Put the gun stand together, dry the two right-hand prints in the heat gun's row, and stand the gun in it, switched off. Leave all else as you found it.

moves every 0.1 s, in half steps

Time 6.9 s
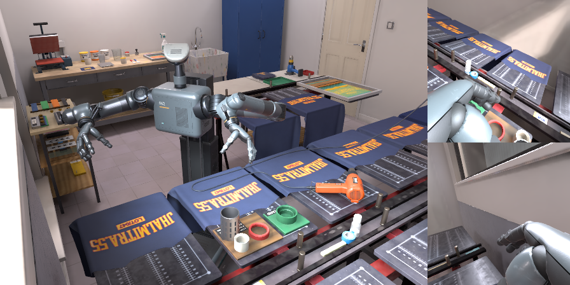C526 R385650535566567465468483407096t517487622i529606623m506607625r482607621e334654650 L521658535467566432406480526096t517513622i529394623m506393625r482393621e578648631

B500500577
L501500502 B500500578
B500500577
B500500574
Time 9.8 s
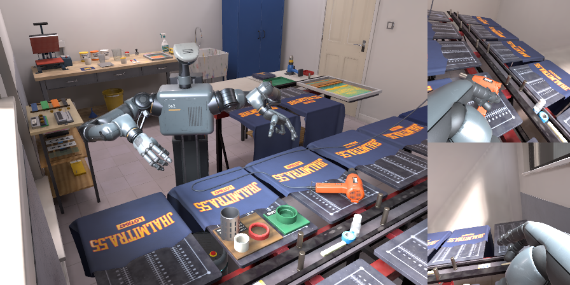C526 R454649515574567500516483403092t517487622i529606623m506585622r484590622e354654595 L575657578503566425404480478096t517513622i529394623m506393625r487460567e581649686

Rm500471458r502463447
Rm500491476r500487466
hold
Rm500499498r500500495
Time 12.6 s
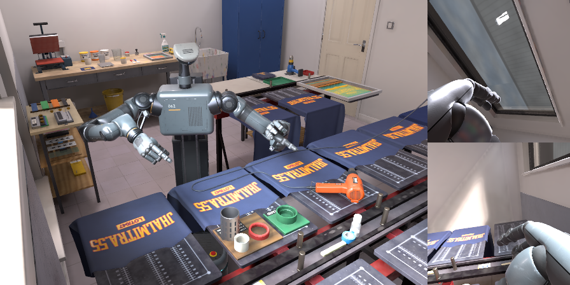C526 R454649515574567500516483403071t517487622i529605624m506544575r487540567e354654595 L563632507529510405566570527096t517513622i529394623m506393625r487460567e576682638

L529520418532488618500e472508414
L503530423540490598500e471500411
L469550424549494563500e471488411
L438566431556502516500e472478414
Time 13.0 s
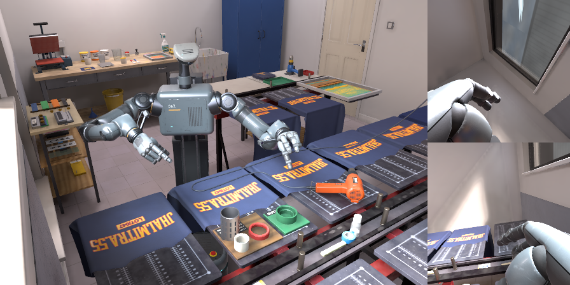C526 R454649515574567500516483403071t517487622i529605624m506544575r487540567e354654594 L564640490513554417506584555096t517513622i529394623m506393625r487460567e570682620

L427568447555514477500e476472426
L431558465548524454500e482472441
L439548477539528446500e483472451
L444544484532532446500e485472457
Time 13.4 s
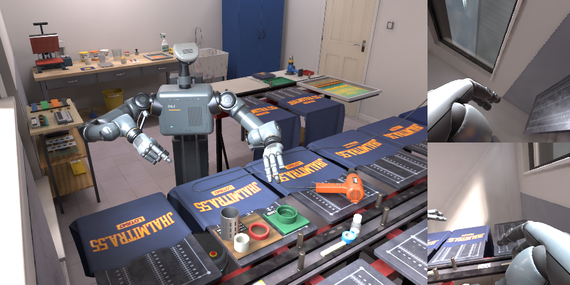C526 R454649515574567500516483403071t517487622i529605624m506544575r487540567e353654595 L550654482521575437535554577096t517513622i529394623m506393625r487460567e566676606

L444540490531536449500e486472460
L445538494530540453500e486470460
L444538496532544459500e484466461
L445542500536542470500e484460461
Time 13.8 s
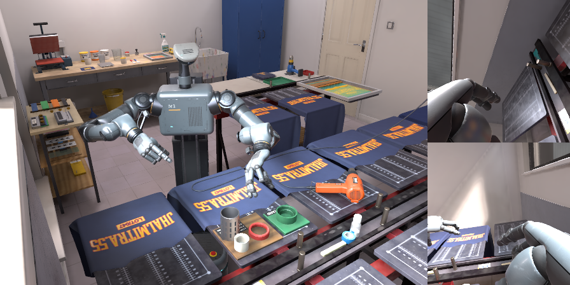C526 R454649515574567500516483403071t517487622i529605624m506544575r487540567e354654595 L538663481532579447570518569096t517513622i529394623m506393625r487460567e563669598

L453542506536536488500e488460464
L465538508535524503500e491464474
L474530511532514512500e492468477
L481522511529508515500e494472483
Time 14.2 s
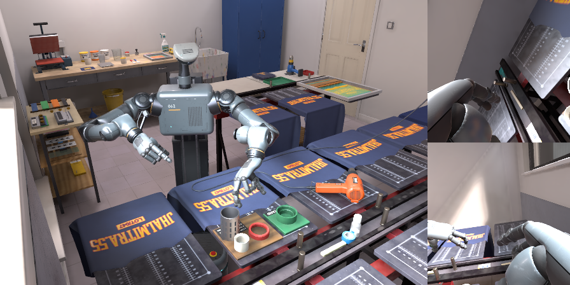C526 R454649515574567500516483403071t517487622i529605624m506544575r487540567e354654595 L529672483525589463583500556096t517513622i529394623m506393625r487460567e560662591

L483518512524504515500e495476485
L485512512522502514500e496478489
L488508508517502513500e497482491
L492504507514500510500e497486492
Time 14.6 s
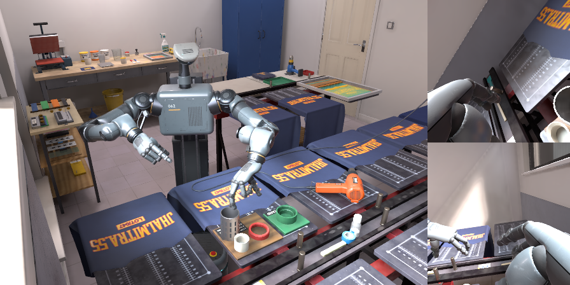C526 R454649515574567500516483403071t517487622i529605624m506544575r487540567e354654595 L526675485515596477584500554096t517513622i529394623m506393625r487460567e559657589

L496502506511500507500e499488496
L497500503506500504500
hold
hold
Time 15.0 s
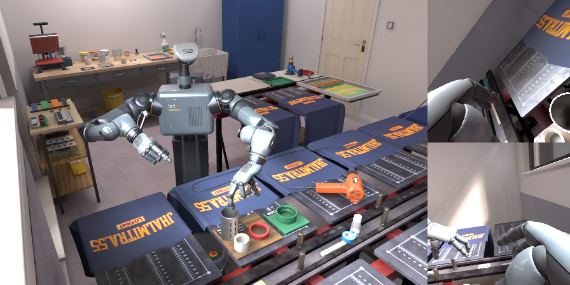C526 R454649515574567500516483403071t517487622i529605624m506544575r487540567e354654595 L525676486511598482584500554096t517513622i529394623m506393625r487460567e559655588

R492498507501500502500 L501506502t500499500i500501500m500501500
R482496515504502505500 L501512502t500494502i499506501m500507500
R465494527508502510500 L501522502t500488502i499511501m500512500
R450492539512504515500 L498532501t500487501i499507501m500512500
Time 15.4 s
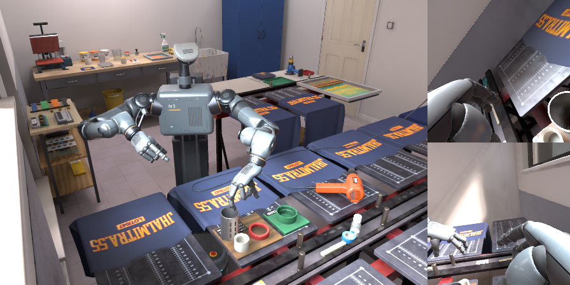C526 R452649517573569501516485402071t517487622i529605624m506544575r487540567e351652597 L525678486511598482584500554095t517510623i529399624m506397625r487460567e559657589

R435488550515504520500 L498544501t500496500i499505500m500505500
R424488556516504522500 L501550502t500498499i500504500m500504500
R421488559517504524500 L501554502t500497500i500502500r500500499
R422488561519506525500 L501554502t500486501i500506501m500508500r500500497
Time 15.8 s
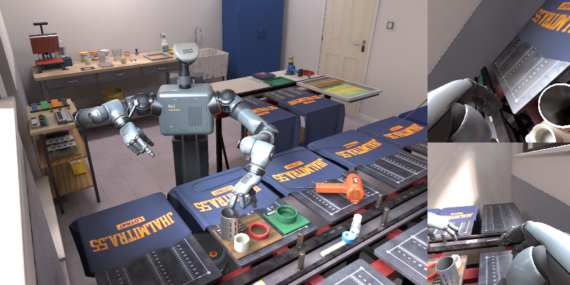C526 R437647527562578506513497401071t517487622i529605624m506544575r487540567e342642608 L525687487511598482584500554077t517500624i528407625m506407625r487460567e559661590

R422488561519506525500 L500546500t500496500i500502500m500502500r500500499
R421488559519504525500 L500538500t500502500i500500499m500499500r500500501
R420490557519504523500 L500526500i500498499
R420490557519504523500 L501518502m500498500
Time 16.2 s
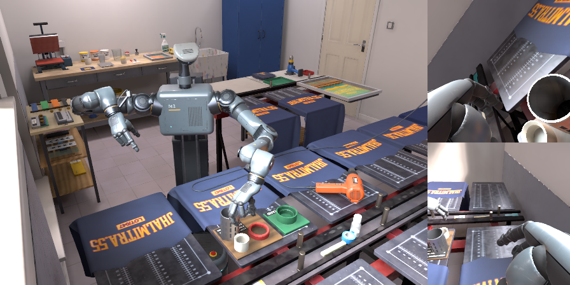C526 R417645542547587516507514401071t517487622i529605624m506544575r487540567e337630622 L525697486511598482584500554071t517497624i528408624m506409625r487460567e559665591

R428496550515504520500
R442502539512504515500e496480548
R443508532510504511500e490534520
R430518529510508509500
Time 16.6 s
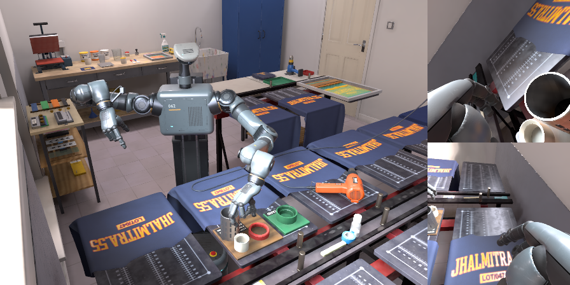C526 R404645551537590522501524403071t517487622i529605624m506544575r487540567e336626633 L525698487511598482584500554073t517498624i528408624m506408625r487460567e559665592

R412530528508510510500
R406538528507512508500
R408540528506512506500e495564542
R407542526506512506500e499552545
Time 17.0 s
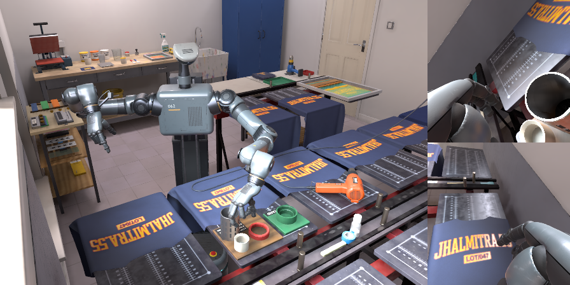C526 R385652557535591524492528404071t517487622i529605624m506544575r487540567e334643639 L525698487511598482584500554073t517498624i528408624m506408625r487460567e559665592

R410542523505512507500e501550546
R418540520505510507500e503544539
R432532517504508505500
R451524513503506503500
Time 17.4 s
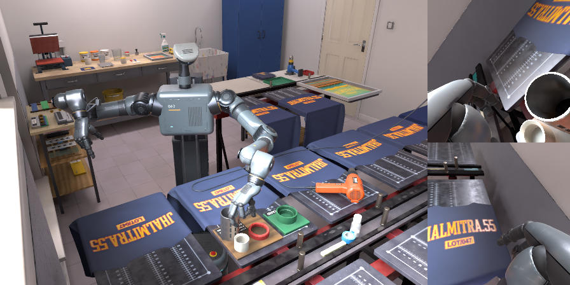C526 R368660562533591524484531406071t517487622i529605624m506544575r487540567e334652647 L525698487511598482584500554073t517498624i528408624m506408625r487460567e559665592

R471514508503504503500 L500500500
R486506503
hold
hold
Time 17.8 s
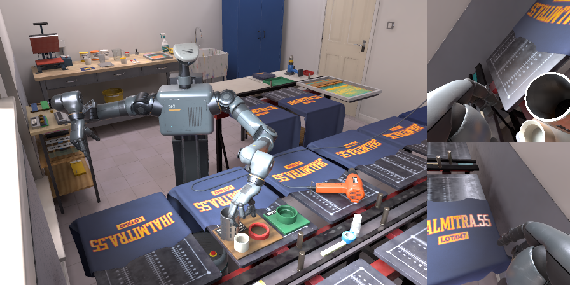C526 R364662563532591525482532407071t517487622i529605624m506544575r487540567e335654649 L525698487511598482584500554073t517498624i528408624m506408625r487460567e559665592

hold
L498518501
R501500502 L494540502
L492564501
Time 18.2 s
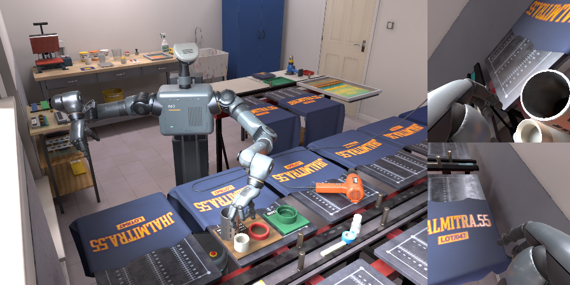C526 R364662563532591525482532407071t517487622i529605624m506544575r487540567e335654649 L524702487511598482584500554073t517498624i528408624m506408625r487460567e558667592

L491578499
L494578500
L496564501t500499499i500504500m500503500
L499542503t500497499i499506500m500505500
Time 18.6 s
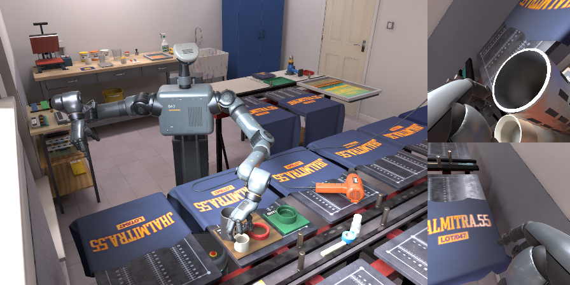C526 R364662563532591525482532407071t517487622i529605624m506544575r487540567e335654649 L523716487511598483584500554073t517498624i528408624m506408625r487460567e555672593

L500522500500500500500t500496500i499506500m500505500
L502510499t500494500i499506500m500505500
Lt500494500i499506500m500505500
L500500500t500495500i499506500m500505500
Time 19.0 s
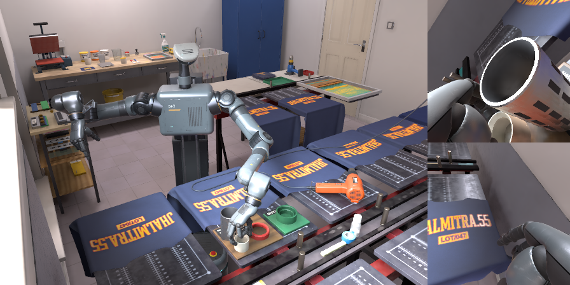C526 R364662563532591525482532407071t517487622i529605624m506544575r487540567e335654649 L523721487511598483584500554059t517491623i527417624m506415625r487460567e554673593

Lt500495500i500505500m500505500
Lt500495500i500505500m500505500
Lt499500500i500500501m500502500
Lt500493500i500503500m500503499r500500499
Lt501485498i500506499m500506498r500500497
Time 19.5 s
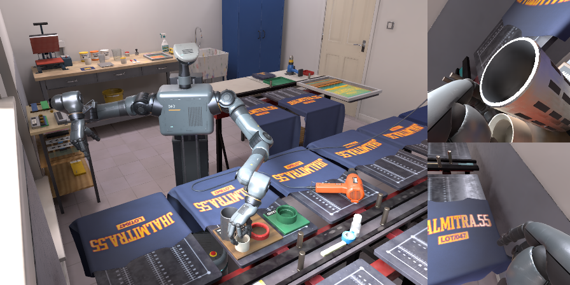C526 R364662563532591525482532407071t517487622i529605624m506544575r487540567e335654649 L523721487511598483584500554052t517489624i526421625m506419625r487460567e554673593

Lt502479497i499509498m500509498
Lr500500497
L500496500t501480497i499511499m500511498r500500497
L501490502r500500497
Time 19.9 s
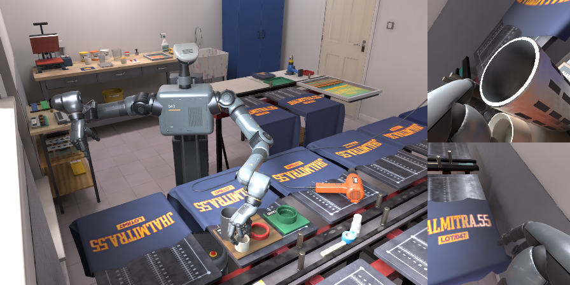C526 R364662563532591525482532407071t517487622i529605624m506544575r487540567e335654649 L523721487511598483584500554049t517486623i526422625m506420624r487460562e554673593

L504478501r500500497
L517462500
L533446503r500500497
L554440509
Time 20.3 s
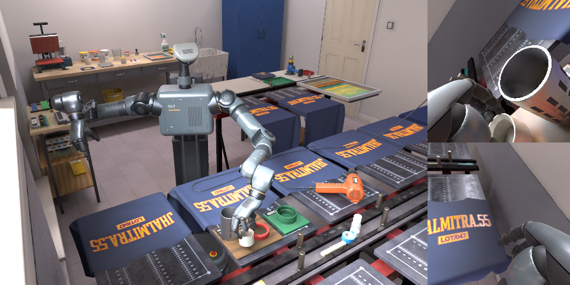C526 R364662563532591525482532407071t517487622i529605624m506544575r487540567e335654649 L528712487511598483584500554049t516486623i526422625m506420624r487460559e557671594

L568444519
L574460538t502480497m500508498r500499499
L574478555e557490554
L572492568
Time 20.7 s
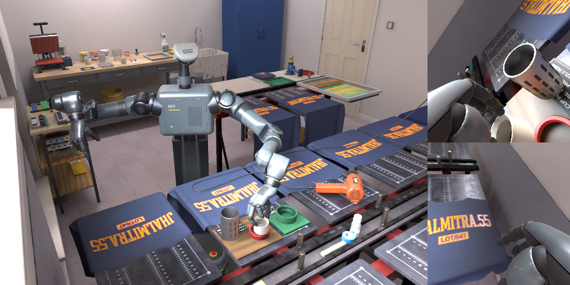C526 R364662563532591525482532407071t517487622i529605624m506544575r487540567e335654649 L544705496511598482584500554047t516485623i526422625m506422624r487459558e567668601

L570496575t503481497i499512498r500499499
L569500578
L569498578
L571498577
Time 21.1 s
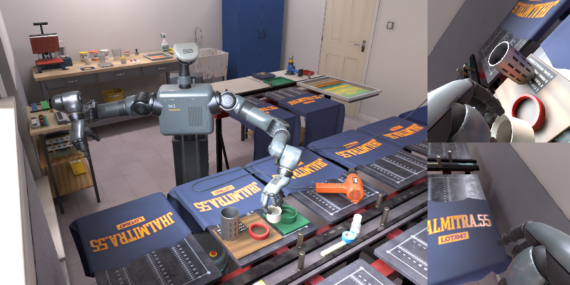C526 R364662563532591525482532407071t517487622i529605624m506544575r487540567e335654649 L557705510511598482584500554047t516485623i526422625m506422624r487458557e578667617

L571498577
L568500574
L563500567
L547500549
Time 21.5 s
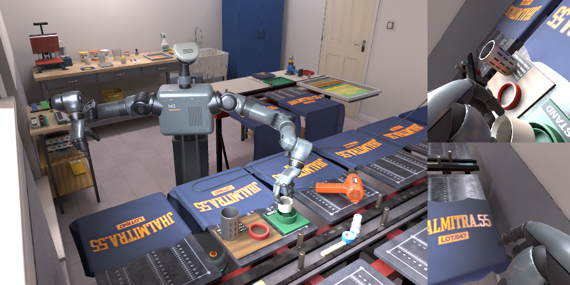C526 R364662563532591525482532407071t517487622i529605624m506544575r487540567e335654649 L573705527511598482584500554047t516485623i526422625m506422624r487458557e585663633

L530500532
L514500516
hold
hold
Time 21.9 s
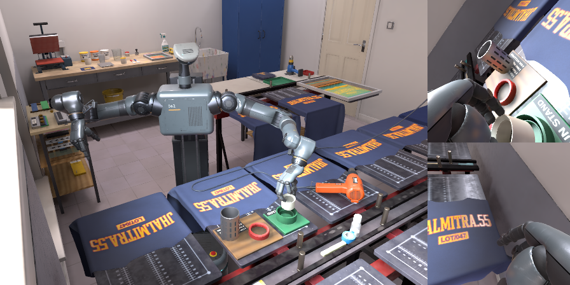C526 R364662563532591525482532407071t517487622i529605624m506544575r487540567e335653649 L575705530511598482584500554047t516485623i526422625m506422624r487458557e586662637

hold
L500500500496500501500
L498504501492500501500
L497508503486500503500
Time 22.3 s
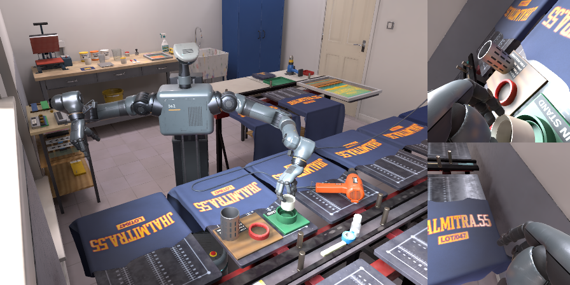C526 R364662563532591525482532407071t517487622i529605624m506544575r487540567e335653649 L575706530510597479584503554047t516485623i526422625m506422624r487458557e586663638

L496510501482500502500t504481497r500499500
L496516501482500502500
L496520501484500501500
L498530501490500501500e495516517
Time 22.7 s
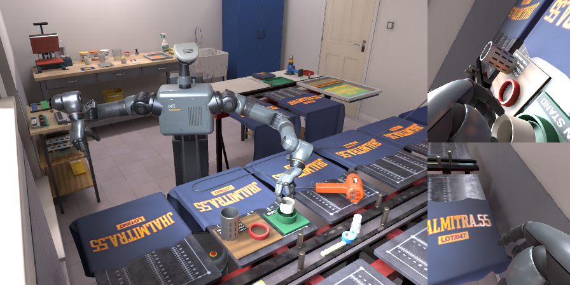C526 R364662563532591525482532407071t517487622i529605624m506544575r487540567e335653649 L574709530509594467584511553047t518485623i526422625m506423624r486457557e585667644

L498538501494500502500e496514506
L500538500498500501500
L501534502
L501526502
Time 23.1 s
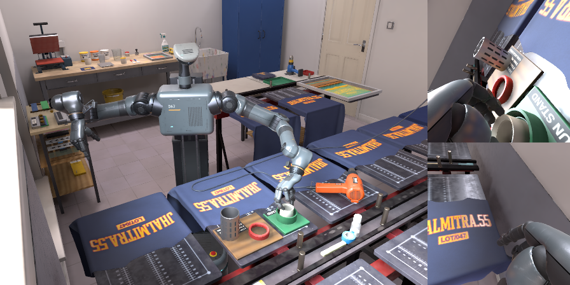C526 R364662563532591525482532407071t517487622i529605624m506544575r487540567e335654649 L574716529508593465584512553047t518485623i526422625m506423624r486457557e584670645

L501514502
L500504500
hold
Lt501481497
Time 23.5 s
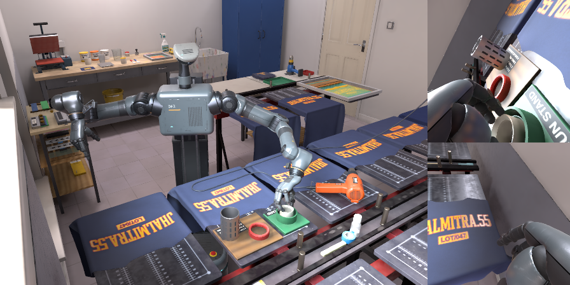C526 R364662563532591525482532407071t517487622i529605624m506544575r487540567e335654649 L574718529508593465584512553047t518485623i526422625m506423624r486457557e583671645

L499498503
hold
L501500502t501485498i499509499m500505499
Lt501495500i500503500m500502500
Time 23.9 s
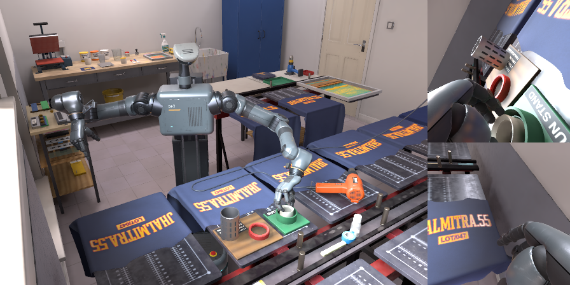C526 R364662563532591525482532407071t517487622i529605624m506544575r487540567e335654649 L574718530508593465584512553047t517485623i526422625m506422624r486457557e583671645

Lt501501500i500499500m500499500
L500498500t501502500i500499500m500499500
Lt501502500i500499500m500498500
Lt500502500i500498500m500497500
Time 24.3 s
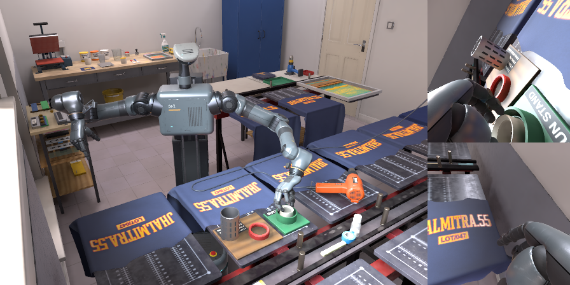C526 R364662563532591525482532407071t517487622i529605624m506544575r487540567e335654649 L574718530508593465584512553051t518488623i527419625m506421624r486457557e583671645

Lt500505500i501495500m500494500r500501502
Lt500510500i501490500m500489500r500501505
Lt500510500i501490500m500490500r500502506
Lm500493500r500502506
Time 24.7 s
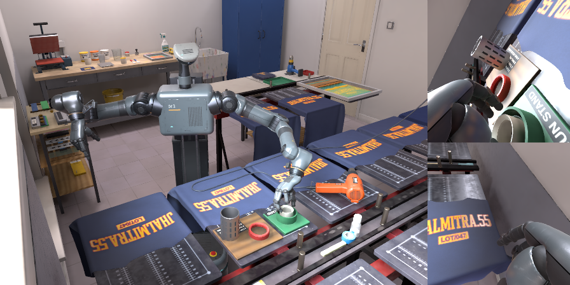C526 R364662563532591525482532407071t517487622i529605624m506544575r487540567e335654649 L574718530508593465584512553071t517497624i528409625m506410624r487459562e583671645

Lt499503500i500498500r500501505
hold
Lr500500502
hold
L500498500
hold
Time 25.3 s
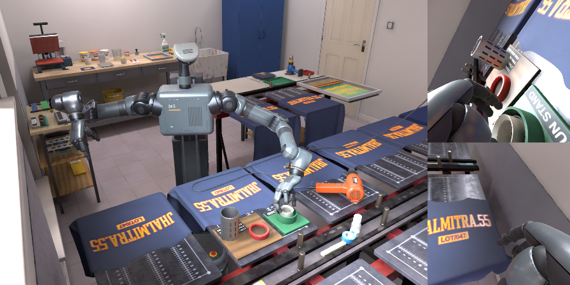C526 R364662563532591525482532407071t517487622i529605624m506544575r487540567e335654649 L574718530508593465584512553074t517499624i528408625m506408624r487460566e584671645

L500496500
L500494500
L500490500t500503500i500497500m500496500
L497480499t500508500i501491500m500491500
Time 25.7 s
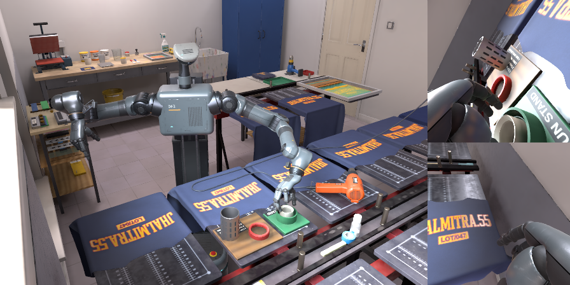C526 R364662563532591525482532407071t517487622i529605624m506544575r487540567e335654649 L574717529508593465584512553076t517500624i528407625m506407624r487460566e584670645

L490468495500498500500t500509500i501491500m500491500
L465458485499492498500
L438452475501488496500
L421450466501484496500
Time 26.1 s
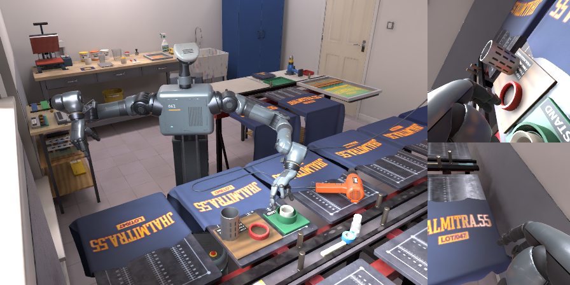C526 R364662563532591525482532407071t517487622i529605624m506544575r487540567e335654649 L569710527511593466582511556093t516508623i529398625m506399625r487460566e585667643

L411452463500482494500
L408454462500482494500
L407452463500482494500
L407452463501480496500
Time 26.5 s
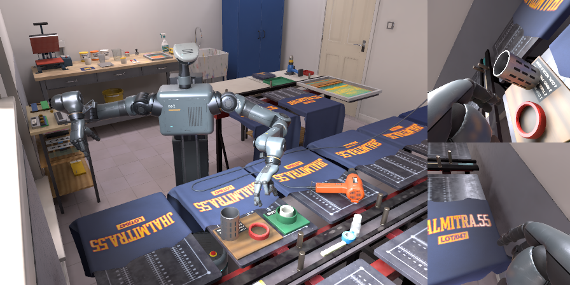C526 R364662563532591525482532407071t517487622i529605624m506544575r487540567e335654649 L548699519521593469573506568094t516509623i529398625m506398624r487460566e584666633

L406456461501480496500
L403466459500482494500
L403478459500482494500
L403490459500480494500
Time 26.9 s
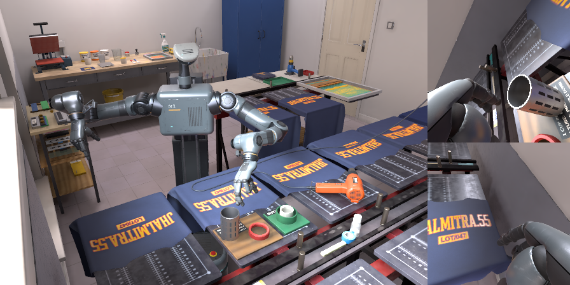C526 R364662563532591525482532407071t517487622i529605624m506544575r487540567e335654649 L531692512528592473565503576094t516509623i529398625m506398624r487460566e576670615

L406496461500480494500
L424498469501484496500
L449500480499490496500
L476502491
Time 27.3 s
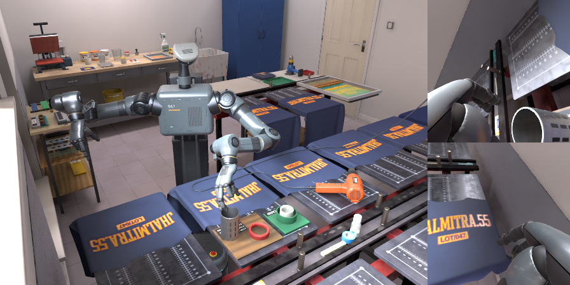C526 R364662563532591525482532407071t517487622i529605624m506544575r487540567e335654649 L513691504535591478554500584094t516509623i529398625m506398624r487460566e564673601

L494500500
hold
hold
hold
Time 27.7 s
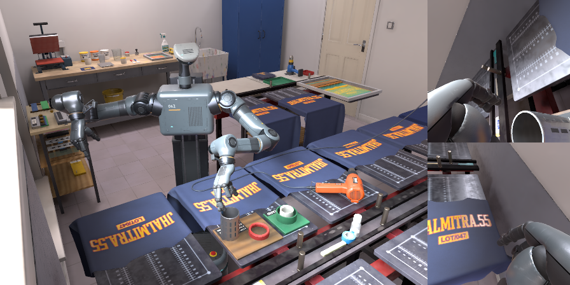C526 R364662563532591525482532407071t517487622i529605624m506544575r487540567e335654649 L511691504536591477553500585094t516509623i529398625m506398624r487460566e563673600

hold
L503514501
L503530501
L503550503
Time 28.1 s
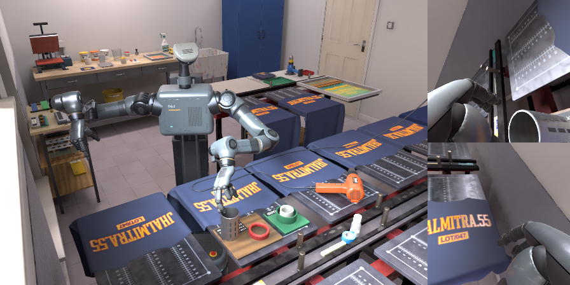C526 R364662563532591525482532407071t517487622i529605624m506544575r487540567e335654649 L512694504536591477553500585094t516509623i529398625m506398624r487460566e563674601

L501560504
L501556502
L500546500t500496501i500502500m500503500
L500530500t500493501i500504500m500505500
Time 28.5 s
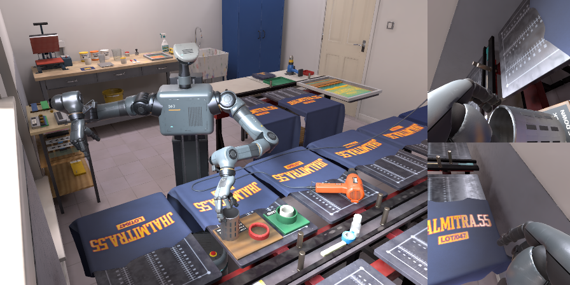C526 R364662563532591525482532407071t517487622i529605624m506544575r487540567e335654649 L512705504536591477553500585092t517508623i529399625m506399624r487460566e563678605

L500516500t500494500m500505500
L500506500i500503499m500505500
L500502500502500499500t500497499i500504499m500505500
Lt500496500i500504500m500505500
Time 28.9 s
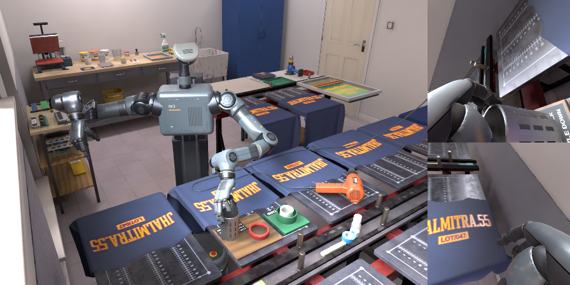C526 R364662563532591525482532407071t517487622i529605624m506544575r487540567e335654649 L512707504536591478553500585079t517501623i528405624m506406624r487460566e562679605

L500500500t500494500i499506500m500505500
Lt500494500i499506500m500501500
Lt500495500i500505500
L501500502t500492501m500504500
Lt501475499i499513501m500514499r500500498
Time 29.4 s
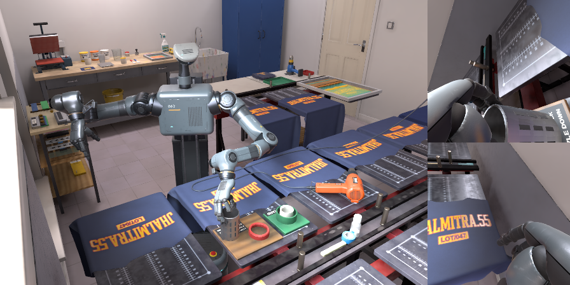C526 R364662563532591525482532407071t517487622i529605624m506544575r487540567e335654649 L512708504536591478553500585070t516495624i528410624m506409624r487460566e562679605

Lt503458493i498521499m500522497r500500497
Lt504454489i498525498m500524495r500500497
L500498500t504453489m500524495r500500497
L500492500r500500497
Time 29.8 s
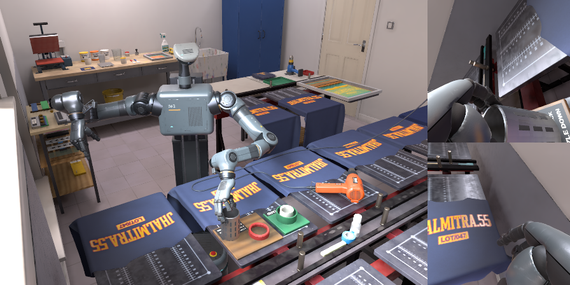C526 R364662563532591525482532407071t517487622i529605624m506544575r487540567e335654649 L512707505536591478553499585067t516493624i527411625m506410624r487460562e562679605

L503482501t505454489r500500497
L514466510r500500497
L529454522
L548450536r500499498
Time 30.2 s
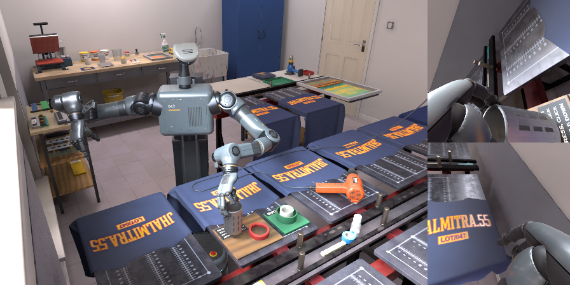C526 R364662563532591525482532407071t517487622i529605624m506544575r487540567e335654649 L516700507536591478553500585067t516493624i527411625m506410624r487460559e565677606

L563450548
L571452554
L575454552r500499498
L579462545
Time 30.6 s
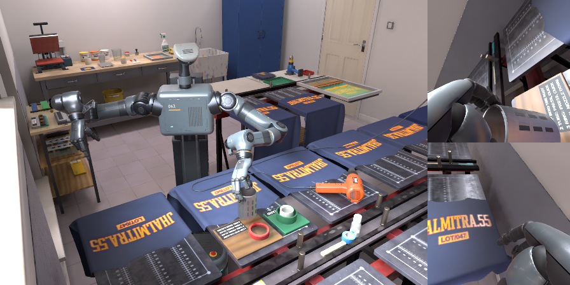C526 R364662563532591525482532407071t517487622i529605624m506544575r487540567e335654649 L531691518536591477553500585067t516493624i527411625m506410624r487458557e577671618

L583474537
L593486529
L597494524
L600496520
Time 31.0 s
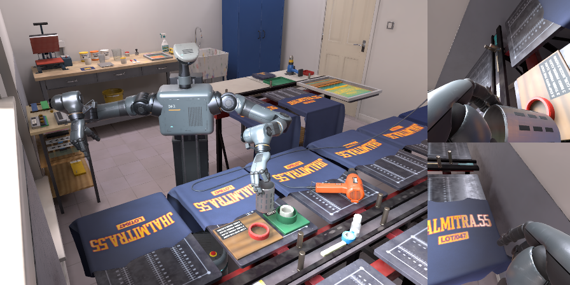C526 R364662563532591525482532407071t517487622i529605624m506544575r487540567e335654649 L551688524536591478554500584067t516493624i527411625m506410624r487458556e584664632

L600498518
L593498518
L586500517
L563498512
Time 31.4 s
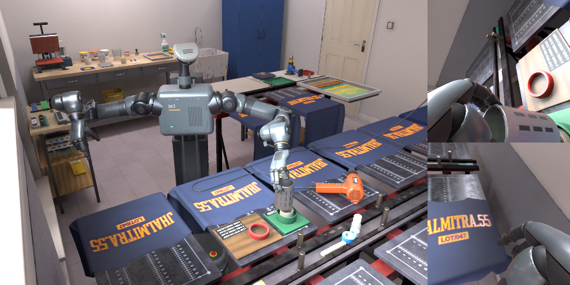C526 R364662563532591525482532407071t517487622i529605624m506544575r487540567e335654649 L570688528536591478553500585067t516493624i527411625m506410624r487458556e587660643

L541498507
L518498504t506454489r500499500
L505498502
hold
